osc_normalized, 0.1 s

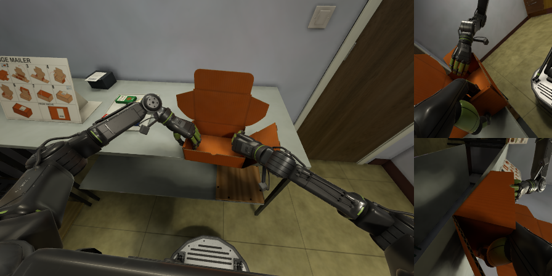R 518 -97 863, 84 -12 -53, 14 99 1, 0, tips 15 39 124, 22 51 125, 4 51 125, -13 51 121, -28 47 108. L 479 124 854, -2 -12 -99, 13 98 -12, 24, tips 16 -32 123, 20 -71 125, 4 -71 125, -13 -69 122, -28 -69 109. Base. Head 6 49. Camera 100 8 1350, 66 7 -75, 10 -99 0

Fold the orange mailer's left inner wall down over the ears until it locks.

[0.000, 0.000, 0.000, 0.000, 0.000, 0.000, 1.00, 0.000, 0.000, 0.000, 0.000, 0.000, 0.000, 0.000, 0.000, 0.000, 0.000, 0.000, 0.000, 0.000, 0.000, 0.000, -0.001, 0.007, 0.002, -0.041, 0.007, 0.000, 0.85, 0.000, -0.010, -0.001, 0.000, 0.000, 0.000, -0.001, 0.013, 0.002, -0.001, 0.010, -0.005, 0.000, 0.000, 0.000, 0.000, 0.000, 0.000, 0.000, 0.000]
